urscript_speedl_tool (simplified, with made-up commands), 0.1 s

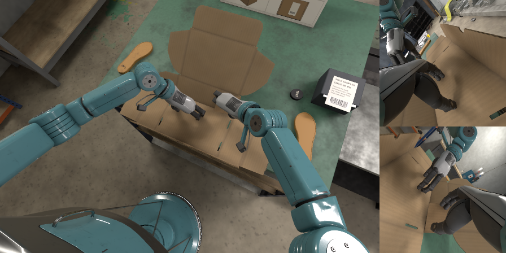R 71 641 289, 5 95 32, -73 -18 66, 51, tips 15 14 124, 21 79 125, 4 80 125. L -66 689 294, 5 100 8, -93 1 38, 69, tips 14 -5 125, 21 -88 125, 4 -89 125. Base. Camera 707, -8 94 33, 100 8 0

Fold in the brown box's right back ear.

right: speedl(in_tool([-0.050, 0.039, -0.172, 0.00, 0.00, 0.00]), a=5)
right: rq_move(119)
right: set_thumb([0.000, 0.000, 0.000])
right: set_index([0.000, 0.000, 0.000])
right: set_middle([0.000, 0.000, 0.000])
left: speedl(in_tool([0.000, 0.000, 0.000, 0.00, 0.00, 0.00]), a=5)
left: rq_move(72)
left: set_thumb([0.000, 0.000, 0.000])
left: set_index([0.000, 0.000, 0.000])
left: set_middle([0.000, 0.000, 0.000])
set_base([0.000, 0.000, 0.00])
